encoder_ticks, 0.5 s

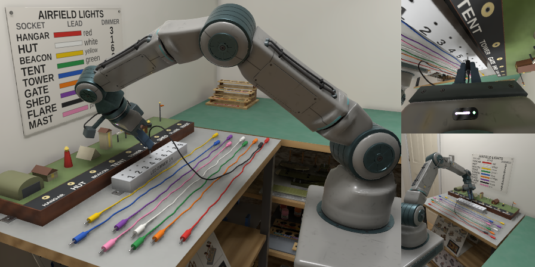R joints -26 47 -31 75 -10 83 124, 595 -27 78, -32 -53 -79, 86 -52 0, 11. Torso joints 390. Base. Camera 138 847 426, 31 -90 -31, -94 -33 0
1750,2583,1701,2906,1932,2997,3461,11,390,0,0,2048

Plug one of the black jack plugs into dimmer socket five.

1748,2587,1702,2919,1936,2976,3470,0,390,0,0,2048
